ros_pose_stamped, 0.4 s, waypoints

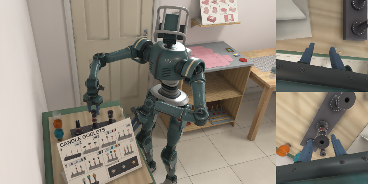R 566 -157 1037, -1 -1 -100, -33 94 -1, 47. L 456 73 975, 40 -30 -86, -59 -81 1, 42. Base. Camera 1420 933 2115, -63 -54 -56, -67 75 3
right_pose: {position: {x: 0.5665, y: -0.1571, z: 1.0367}, orientation: {x: 0.170, y: -0.985, z: 0.004, w: 0.004}}
right_gripper: {position: 0.0466}
left_pose: {position: {x: 0.4559, y: 0.0734, z: 0.9746}, orientation: {x: 0.919, y: -0.297, z: 0.246, w: 0.084}}
left_gripper: {position: 0.0415}
base: {forward: 0.0000, left: 0.0000, turn_left: 0.000}

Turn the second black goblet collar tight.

right_pose: {position: {x: 0.5664, y: -0.1574, z: 1.0368}, orientation: {x: 0.170, y: -0.985, z: 0.004, w: 0.004}}
right_gripper: {position: 0.0306}
left_pose: {position: {x: 0.4558, y: 0.0730, z: 0.9749}, orientation: {x: 0.919, y: -0.297, z: 0.245, w: 0.083}}
base: {forward: 0.0000, left: 0.0001, turn_left: 0.000}
